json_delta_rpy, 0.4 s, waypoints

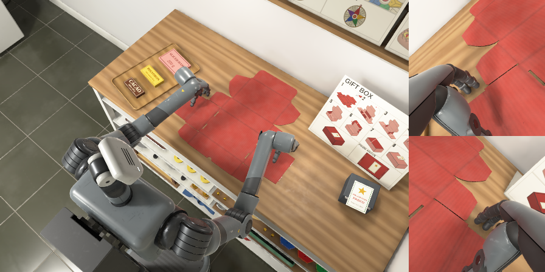R 656 -249 846, -21 1 -98, 98 -6 -21, 87, tips 17 -5 124, 28 98 125, 6 98 124, -17 100 121. L 685 215 847, -21 1 -98, -98 6 21, 88, tips 17 5 124, 28 -99 125, 6 -99 125, -17 -100 121. Base. Camera -61 -406 2245, 37 30 -88, 59 -81 -3

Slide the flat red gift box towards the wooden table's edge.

{"right": {"position": {"x": -0.6, "y": 0.2, "z": 0.3}, "rotation": {"roll": 0.1, "pitch": 0.4, "yaw": 0.0}, "grip": 0.92, "thumb": {"thumb_x": 0.1, "thumb_y": -0.3, "thumb_z": -0.1}, "index": {"index_x": 0.1, "index_y": 0.1, "index_z": 0.0}, "middle": {"middle_x": 0.0, "middle_y": 1.2, "middle_z": 0.4}, "ring": {"ring_x": -0.5, "ring_y": 0.1, "ring_z": 0.0}}, "left": {"position": {"x": 0.6, "y": -0.2, "z": 2.1}, "grip": 0.92, "thumb": {"thumb_x": 0.1, "thumb_y": 0.2, "thumb_z": -0.1}, "index": {"index_x": 0.1, "index_y": 0.0, "index_z": 0.0}, "middle": {"middle_x": 0.0, "middle_y": -0.3, "middle_z": 0.1}, "ring": {"ring_x": -0.5, "ring_y": -0.3, "ring_z": 0.1}}, "base": {"forward": 0.1, "left": 0.0, "turn_left": 0.0}}
